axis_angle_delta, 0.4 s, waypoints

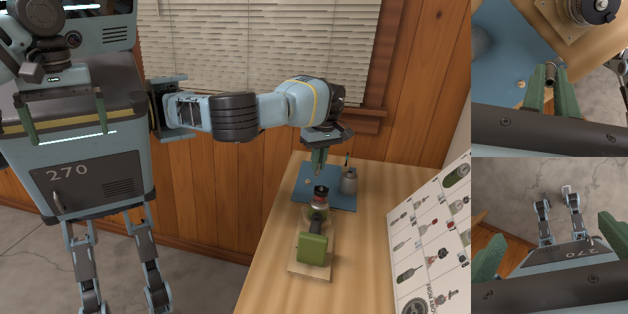R 299 2 370, 0 0 -100, 0 -100 0, 110. L 298 605 148, 0 0 -100, -11 -99 0, 12. Base. Camera 930 72 615, -80 35 -48, 40 92 -1

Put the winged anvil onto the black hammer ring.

left position: 7.2 -4.0 2.7; rotation: -0.21 -0.04 0.98 0.8; gripper: 0.6
base: 0.0 0.0 0.0
